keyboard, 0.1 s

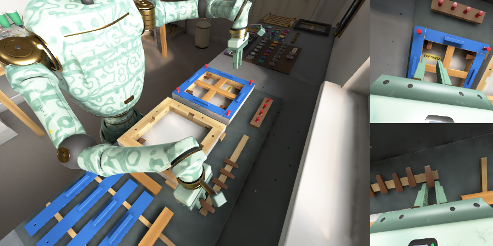R 48 520 146, 21 96 -15, -56 -1 -83, 19. L 245 399 702, 18 98 -12, -57 0 -82, 26. Base. Camera 562, 1 76 65, 100 -1 0

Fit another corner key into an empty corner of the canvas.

R> a2 r12 w11 q5 x18
